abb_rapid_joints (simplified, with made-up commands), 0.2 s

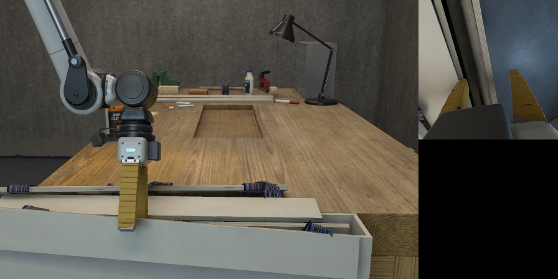R joints 3 52 159 -18 89 -3, 547 -108 114, 0 -31 -95, 0 -95 31, 95. Torso joints 151. Camera 723 -871 478, -4 97 -24, 100 4 0
MoveAbsJ [2.6,51.5,158.6,-18.4,89.3,-2.7], v10, fine, tool0;
g_MoveTo 94.7;
Set_torso [151.3];

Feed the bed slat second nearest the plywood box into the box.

MoveAbsJ [1.0,52.2,159.0,-18.1,89.8,-1.7], v50, fine, tool0;
g_MoveTo 111.0;
